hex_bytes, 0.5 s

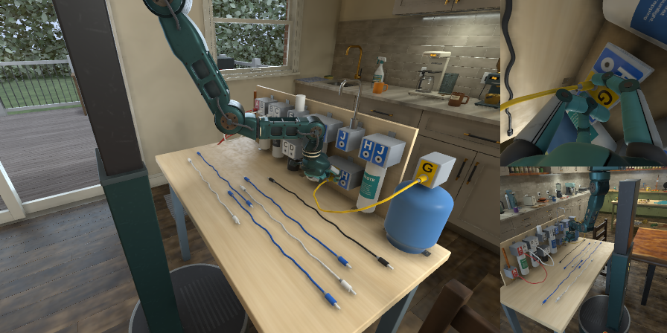R 295 471 795, 61 73 31, 65 -69 32, 34, tips 0 29 107, 20 12 152, -21 12 151. Base. Camera 579, 0 46 89, 100 0 0

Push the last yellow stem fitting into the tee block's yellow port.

7EF7D67FE801862799CCE800800800800800800800800800800800800
